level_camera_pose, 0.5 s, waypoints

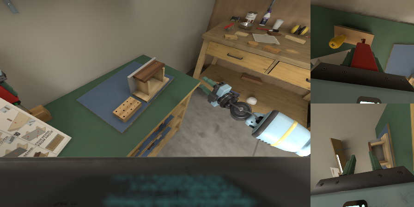R 248 386 463, -49 -1 87, 0 100 1, 40. L -664 374 359, -1 100 0, 71 1 70, 42. Base. Head 0 50. Camera 582, 0 77 64, 100 0 0
R562597366451499587500600501040 L334594340499600500571501570042 B500500500 E500500

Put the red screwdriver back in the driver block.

L334606340499600500571501570064
